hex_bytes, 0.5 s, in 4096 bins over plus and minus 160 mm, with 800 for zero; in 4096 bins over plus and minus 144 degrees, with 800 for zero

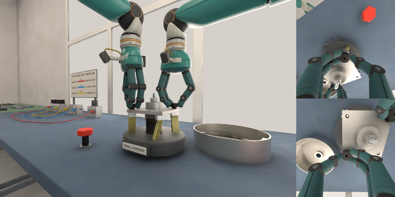R 80 19 392, 0 100 0, -87 0 49, 15, tips 0 -16 144, 12 17 146, -12 15 146. L -47 18 369, 1 100 0, -44 0 90, 21, tips 0 20 144, 12 -18 146, -12 -20 147. Base. Camera 146, 0 2 100, 100 0 0

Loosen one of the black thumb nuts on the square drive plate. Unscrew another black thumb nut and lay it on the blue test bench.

7EC80A7FE8067FD4C5FE880079F8438008488228008538307E67F07E07FE801B3ED74800800800800800800800800800800800800
